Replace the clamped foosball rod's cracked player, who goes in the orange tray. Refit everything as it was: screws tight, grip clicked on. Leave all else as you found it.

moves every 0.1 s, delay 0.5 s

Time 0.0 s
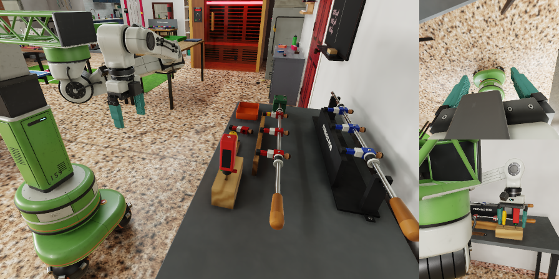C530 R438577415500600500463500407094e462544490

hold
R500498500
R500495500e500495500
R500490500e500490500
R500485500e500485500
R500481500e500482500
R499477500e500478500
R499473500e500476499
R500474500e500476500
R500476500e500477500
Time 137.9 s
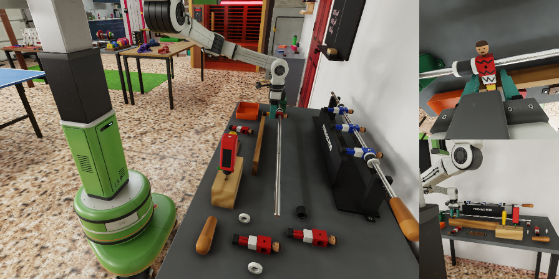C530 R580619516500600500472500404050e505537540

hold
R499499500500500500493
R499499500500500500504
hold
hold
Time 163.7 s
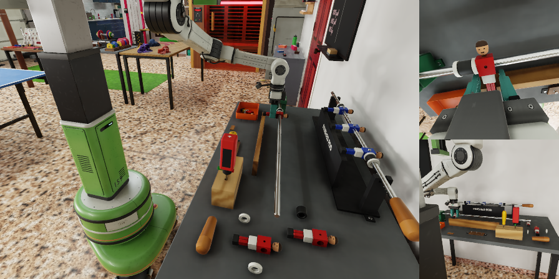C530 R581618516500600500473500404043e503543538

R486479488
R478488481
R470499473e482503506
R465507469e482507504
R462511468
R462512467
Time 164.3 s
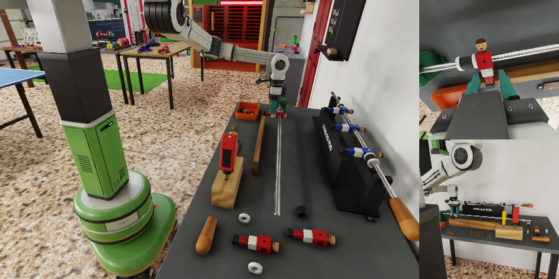C530 R579611515500600500473500404043e502540540

R462512467
R462511467
R462511467
R462511467e488512496
R463511468
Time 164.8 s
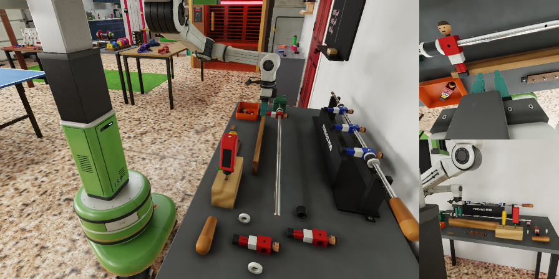C530 R563611501500600501473501404022e492543543

R466512470
R473516476
R482519484
R490517492
R496512497
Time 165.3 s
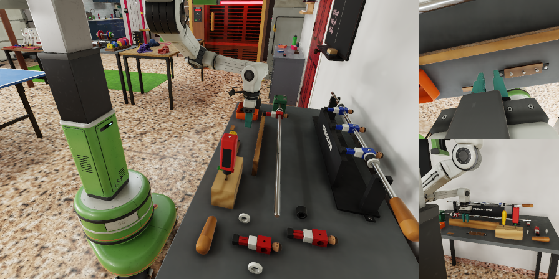C530 R543617483500600500473500404022e484551541

R499506500
R500502500
hold
hold
R501504500
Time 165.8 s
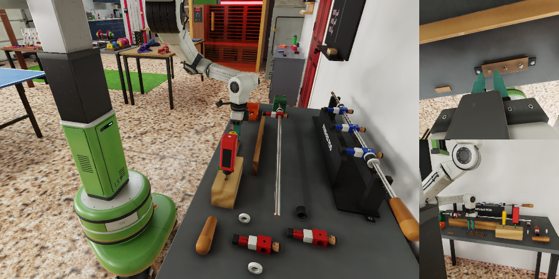C530 R530626472500600500473500404022e480558537

R501509500
R500511500
R500510500
R500506500
hold
hold
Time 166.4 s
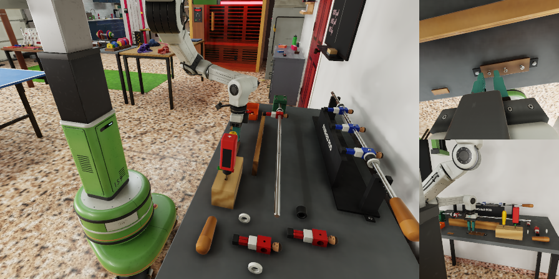C530 R530628473500600500473500404022e480558537

R500499500500500500485
hold
hold
R500500500
hold
hold
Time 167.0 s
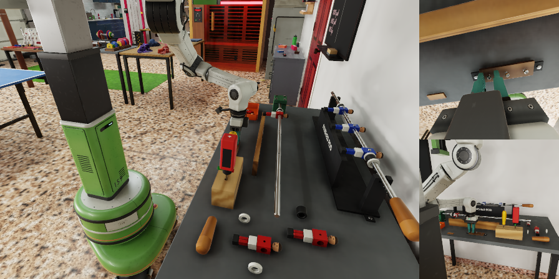C530 R531632472500600500473500404022e480559536

hold
hold
R500500500500500500497
hold
hold
R500495500
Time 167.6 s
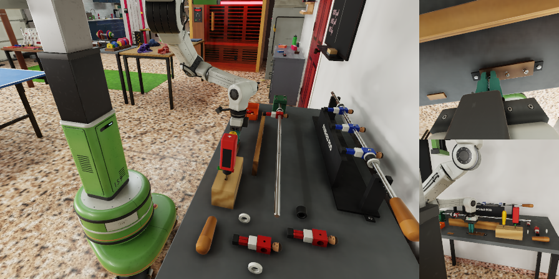C530 R531632472500600500473500404008e480559536

R500490500
R500484500
R500480500
R504477503
R511477507
R522482515
